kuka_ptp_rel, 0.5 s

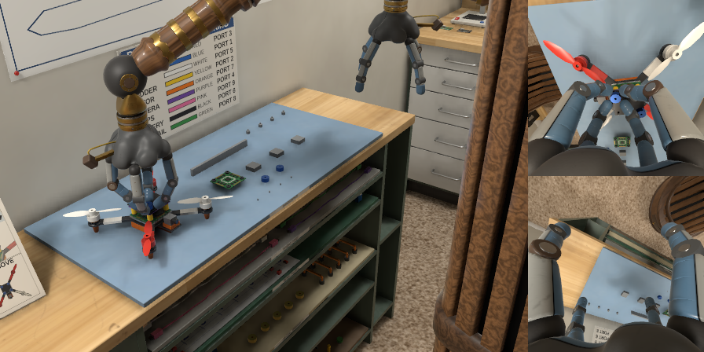R joints 71 46 -89 105 47 -101 -60, 602 -354 1061, 0 0 -100, 0 100 0, 195, tips 0 -110 179, 109 0 179, 0 109 179, -109 0 179. L joints -31 73 124 98 -65 -61 160, 570 388 957, 0 -1 -100, 52 85 -1, 26, tips 0 22 178, 22 0 179, 0 -23 178, -24 1 179. Torso joints 631. Base. Camera -449 736 1598, 73 -47 -49, -55 -83 -3

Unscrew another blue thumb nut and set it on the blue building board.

L: PTP_REL {A1 0.12, A2 -0.04, A3 -0.05, A4 0.00, A5 0.03, A6 -0.07, A7 -0.13}
L: GRIP(27.5)
L: SET_thumb({thumb_x 0.0, thumb_y 1.8, thumb_z 0.6})
L: SET_ring({ring_x 0.1, ring_y -1.0, ring_z 0.4})
